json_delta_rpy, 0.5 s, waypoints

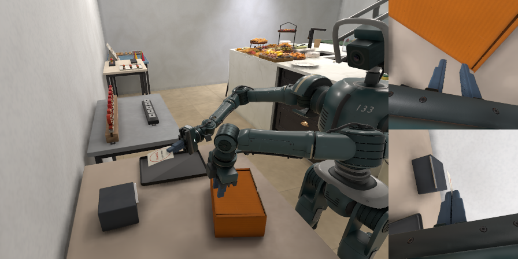R 664 -276 175, 93 33 -14, 14 2 99, 0. L 589 -20 154, 0 -21 -98, 8 97 -21, 25. Base. Camera 878 512 657, -33 -84 -44, -92 38 -3

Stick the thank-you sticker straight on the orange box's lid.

{"right": {"position": {"x": -123.4, "y": 21.3, "z": -15.0}, "rotation": {"roll": 0.3, "pitch": 1.4, "yaw": -3.8}}, "left": {"position": {"x": -20.6, "y": -22.8, "z": 4.8}, "rotation": {"roll": 5.1, "pitch": -0.5, "yaw": -7.2}}, "base": {"forward": 0.0, "left": 0.2, "turn_left": 0.0}}
